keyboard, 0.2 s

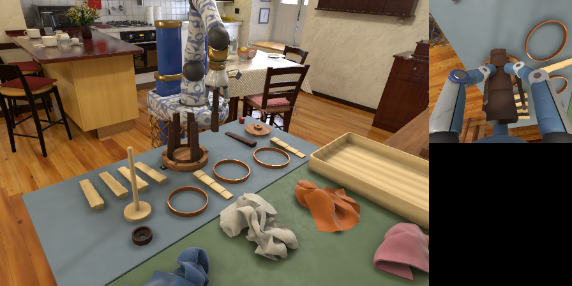R 22 393 988, 1 100 1, -11 1 -99, 16, tips 0 -17 146, 15 6 148, -13 8 147. Base. Camera 598, 2 49 87, 100 -4 0

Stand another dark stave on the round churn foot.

> a28 f8 s27 e11 x15
